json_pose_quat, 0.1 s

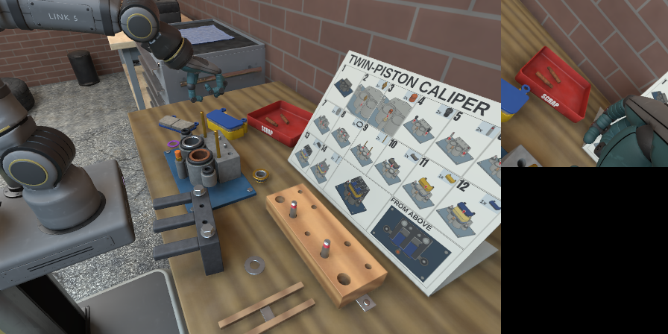R 427 -25 179, 3 0 -100, 100 2 3, 16, tips 14 18 91, 14 58 92, 5 37 62. Base. Camera 252 -620 457, 33 72 -62, 90 -44 -3
{"arm": {"position": [0.427, -0.025, 0.179], "rotation": [0.010, 0.701, 0.713, 0.010], "gripper": 0.016, "thumb": [0.014, 0.018, 0.091], "index": [0.014, 0.058, 0.092], "middle": [0.005, 0.037, 0.062]}, "base": [0.000, 0.000, 0.000]}

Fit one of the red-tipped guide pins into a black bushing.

{"arm": {"position": [0.442, -0.100, 0.177], "rotation": [0.017, 0.757, 0.653, 0.010], "gripper": 0.014, "thumb": [0.014, 0.020, 0.091], "index": [0.014, 0.057, 0.091], "middle": [0.005, 0.036, 0.062]}}
